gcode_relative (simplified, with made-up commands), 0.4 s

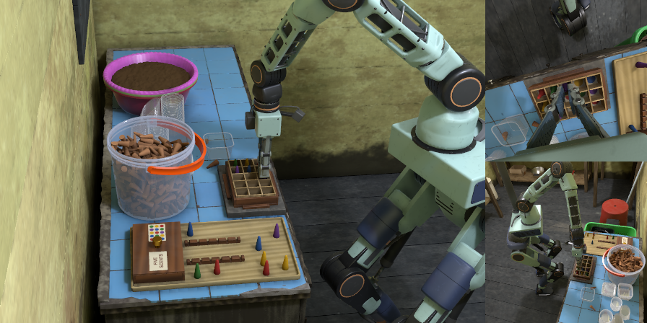R 325 -311 72, 0 0 -100, 37 93 0, 11. Base. Camera 1174 1014 1109, -43 -72 -54, -87 49 3

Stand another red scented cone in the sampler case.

G91 G1 X-0.1 Y0.1 Z2.9 A0.0 B0.0 C0.0 S20.0
